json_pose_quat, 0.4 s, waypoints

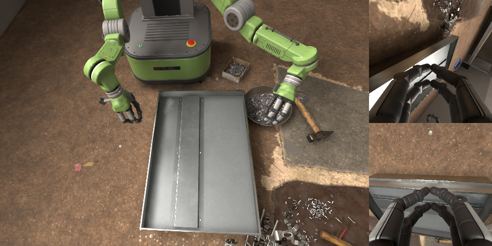R 557 -101 225, 15 22 -96, -99 2 -15, 0, tips 18 -8 147, 18 6 147, -18 7 147, -18 -7 147. L 565 444 221, 66 -44 -61, 68 -1 74, 0, tips 18 7 147, 18 -7 147, -18 -7 147, -18 7 147. Camera 994 170 951, -49 -8 -87, -3 100 -7
{"right": {"position": [0.557, -0.101, 0.225], "rotation": [0.133, -0.701, 0.700, 0.027], "gripper": 0.000, "thumb": [0.018, -0.008, 0.147], "index": [0.018, 0.006, 0.147], "middle": [-0.018, 0.007, 0.147], "ring": [-0.018, -0.007, 0.147]}, "left": {"position": [0.565, 0.444, 0.221], "rotation": [0.420, 0.699, 0.564, 0.133], "gripper": 0.000, "thumb": [0.018, 0.007, 0.147], "index": [0.018, -0.007, 0.147], "middle": [-0.018, -0.007, 0.147], "ring": [-0.018, 0.007, 0.147]}}

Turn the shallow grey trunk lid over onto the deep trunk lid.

{"right": {"position": [0.557, -0.101, 0.183], "rotation": [0.133, -0.701, 0.700, 0.026], "thumb": [0.018, -0.004, 0.145], "index": [0.018, -0.001, 0.144], "middle": [-0.018, -0.001, 0.144], "ring": [-0.018, 0.001, 0.144]}, "left": {"position": [0.565, 0.444, 0.179], "rotation": [0.419, 0.698, 0.564, 0.134], "thumb": [0.018, -0.001, 0.144], "index": [0.018, 0.002, 0.144], "middle": [-0.018, 0.003, 0.144], "ring": [-0.018, -0.002, 0.143]}}
